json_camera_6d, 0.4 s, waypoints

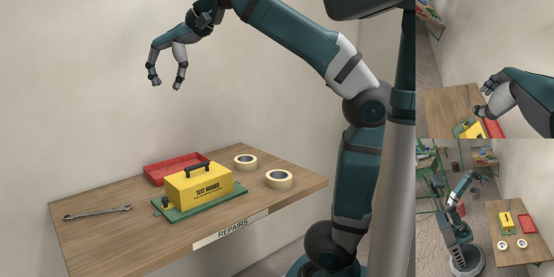R -96 -129 704, -12 92 37, -92 -25 31, 36, tips 15 21 124, 21 72 125, 4 73 125. Base. Camera 1434, -7 -94 -34
{"arm": {"position": [-0.096, -0.129, 0.704], "rotation": [-0.380, 0.306, -0.873, -0.917, -0.249, 0.312], "gripper": 0.036, "thumb": [0.015, 0.021, 0.124], "index": [0.021, 0.072, 0.125], "middle": [0.004, 0.073, 0.125]}, "base": [0.000, 0.000, 0.000]}

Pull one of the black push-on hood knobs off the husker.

{"arm": {"position": [-0.127, -0.052, 0.831], "rotation": [-0.511, 0.311, -0.802, -0.860, -0.187, 0.476], "gripper": 0.037, "thumb": [0.015, 0.021, 0.124], "index": [0.021, 0.072, 0.125], "middle": [0.004, 0.073, 0.125]}, "base": [0.000, 0.000, 0.000]}
